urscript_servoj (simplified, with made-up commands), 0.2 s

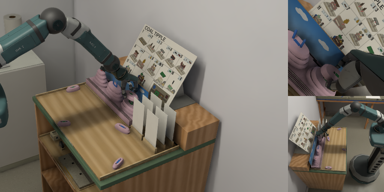R joints -7 57 82 2 -6, 738 95 136, 4 -6 -100, 98 20 3, 23, tips 16 20 124, 14 72 125, 6 43 67. Torso joints 807. Camera -8 -1338 1161, 42 73 -54, 89 -46 7
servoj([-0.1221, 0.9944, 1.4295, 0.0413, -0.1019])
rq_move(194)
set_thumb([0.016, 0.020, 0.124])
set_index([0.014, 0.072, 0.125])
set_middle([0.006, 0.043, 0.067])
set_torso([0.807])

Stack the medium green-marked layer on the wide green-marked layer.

servoj([-0.1185, 1.0334, 1.4140, 0.0203, -0.0490])
rq_move(234)
set_thumb([0.016, 0.040, 0.120])
set_index([0.017, 0.054, 0.121])
set_middle([0.006, 0.043, 0.064])
